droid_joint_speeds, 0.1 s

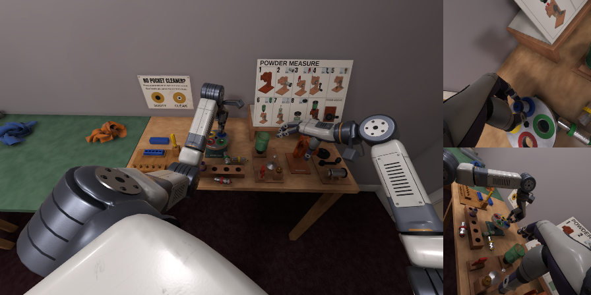R joints 58 1 -46 68 82 -69 -47, 577 149 1056, 0 34 -94, -1 94 34, 96, tips 15 -12 123, 21 106 124, 4 106 125, -13 107 122, -28 104 102. L joints 32 20 19 83 6 -94 0, 581 477 942, -18 -7 -98, -90 -39 20, 10, tips 15 -29 124, 15 -65 126, 7 -44 65, -9 -41 57, -21 -40 52. Torso joints 772. Base. Head 42 47. Camera 109 54 1484, 51 46 -73, 67 -74 0

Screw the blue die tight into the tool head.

[0.00, 0.00, 0.00, 0.00, 0.00, 0.00, 0.00, 0.00, 0.000, 0.000, 0.000, 0.000, 0.000, 0.000, 0.000, 0.000, 0.000, 0.000, 0.000, 0.000, 0.000, 0.000, 0.000, 0.14, 0.35, -0.15, -0.46, 1.12, -0.09, -1.77, 1.00, 0.000, 0.000, 0.000, 0.000, 0.000, 0.000, 0.000, 0.000, 0.000, 0.000, 0.000, 0.000, 0.000, 0.000, 0.000, 0.000, 0.000, 0.000, 0.00, 0.00, 0.00]
